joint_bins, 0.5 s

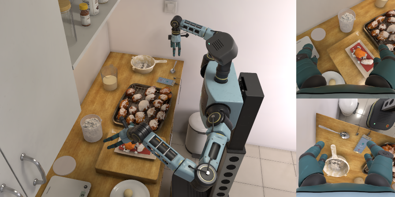R joints 94 112 -83 95 -92 103 63, 261 -619 1108, -5 -1 -100, -16 99 0, 99, tips 19 -58 131, 19 58 131, -19 58 131, -19 -58 131. L joints 53 75 -41 113 -87 61 -99, 530 247 1163, 52 -48 -71, -68 -73 0, 112, tips 18 81 122, 19 -80 122, -19 -80 122, -19 81 122. Torso joints 787. Base. Camera 342 1108 2219, 5 -73 -68, -100 -8 1

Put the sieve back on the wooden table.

done
